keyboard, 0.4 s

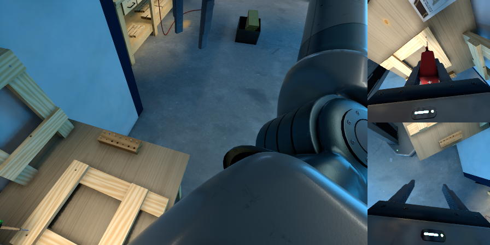R 19 272 502, -1 100 0, -64 0 77, 94. L -541 548 61, 23 95 21, -68 0 74, 42. Base. Head -42 54. Camera 800, 0 81 58, 100 0 0

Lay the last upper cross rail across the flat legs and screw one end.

L> a1 f1 s1 x10
